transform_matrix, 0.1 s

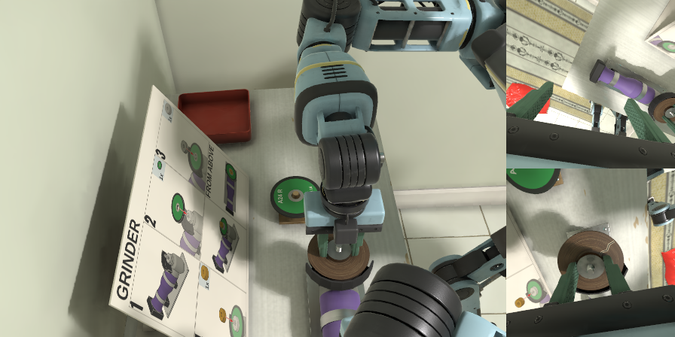R 476 -6 122, 0 0 -100, -97 23 0, 39. L 545 273 255, 0 0 -100, 0 -100 0, 110. Base. Camera 668 417 840, -10 -66 -75, -97 23 -7
right matrix: -0.228 -0.974 0.004 0.476 -0.974 0.228 -0.001 -0.006 0.000 -0.004 -1.000 0.122; gripper: 0.039
left matrix: 1.000 0.002 0.000 0.545 0.002 -1.000 0.000 0.273 0.000 0.000 -1.000 0.255; gripper: 0.110
base: 0.000 0.000 0.000

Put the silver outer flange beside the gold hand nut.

right matrix: -0.227 -0.974 0.005 0.476 -0.974 0.227 0.001 -0.006 -0.002 -0.005 -1.000 0.124; gripper: 0.000
